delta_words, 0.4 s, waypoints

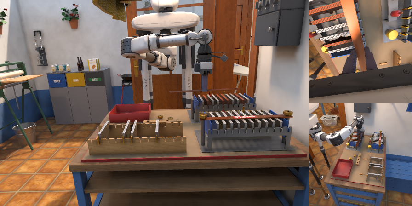R 217 214 918, 0 100 -1, -3 -1 -100, 21. Base. Camera 391, -1 29 96, 100 5 0

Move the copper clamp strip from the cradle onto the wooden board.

R left 145 down 3 near 43 tipaway 0 close 21
